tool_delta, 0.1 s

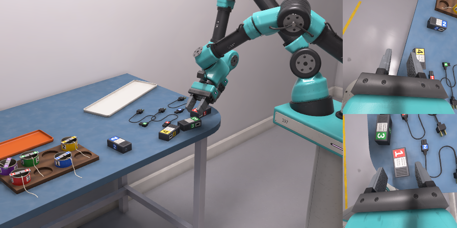R 152 796 1937, -49 71 -51, -73 0 69, 67. L 89 746 1684, -46 60 -65, -80 4 60, 39. Camera 875, 0 41 91, 100 0 0

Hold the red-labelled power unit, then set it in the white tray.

R494499507501500500500 L489507505505501492500
